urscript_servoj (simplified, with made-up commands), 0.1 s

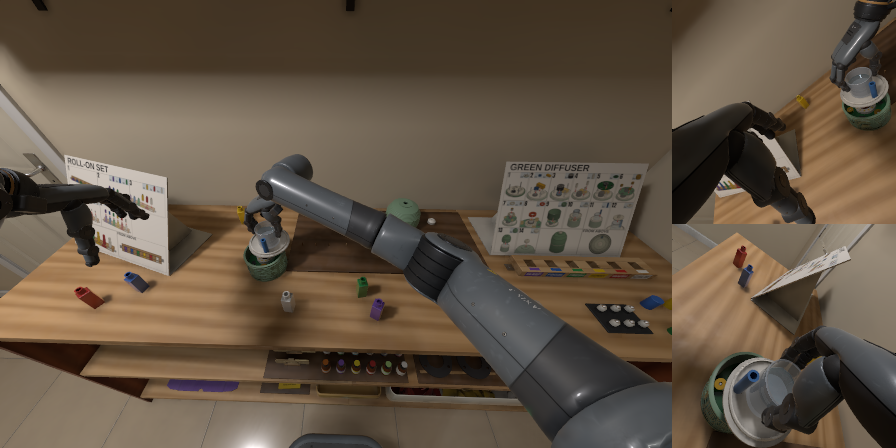R joints 72 4 -54 63 68 -63 -11, 596 216 140, -1 0 -100, 27 96 -1, 54, tips 18 10 124, 27 81 125, 6 81 125, -14 43 57. L joints -6 57 37 135 67 -99 20, 427 429 291, -1 1 -100, -100 0 1, 96, tips 17 13 122, 29 -106 123, 6 -107 125, -18 -107 121. Torso joints 704. Base. Head 2 43. Camera 133 3 604, 73 2 -68, 3 -100 0
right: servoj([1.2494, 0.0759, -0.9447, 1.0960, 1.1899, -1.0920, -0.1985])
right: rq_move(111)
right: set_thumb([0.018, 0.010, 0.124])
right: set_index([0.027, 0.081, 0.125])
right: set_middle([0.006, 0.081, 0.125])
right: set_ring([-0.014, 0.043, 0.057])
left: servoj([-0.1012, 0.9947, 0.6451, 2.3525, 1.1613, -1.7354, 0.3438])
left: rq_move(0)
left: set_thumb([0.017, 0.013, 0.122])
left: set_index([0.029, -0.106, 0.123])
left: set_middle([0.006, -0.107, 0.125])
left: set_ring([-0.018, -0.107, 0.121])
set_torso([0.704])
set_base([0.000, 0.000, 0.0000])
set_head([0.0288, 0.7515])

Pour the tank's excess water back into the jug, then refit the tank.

right: servoj([1.2710, 0.0283, -0.9497, 1.0529, 1.1877, -1.0783, -0.2005])
right: rq_move(150)
right: set_thumb([0.019, 0.035, 0.120])
right: set_index([0.028, 0.069, 0.124])
right: set_middle([0.005, 0.068, 0.122])
right: set_ring([-0.013, 0.042, 0.057])
left: servoj([-0.1010, 0.9945, 0.6453, 2.3534, 1.1619, -1.7358, 0.3448])
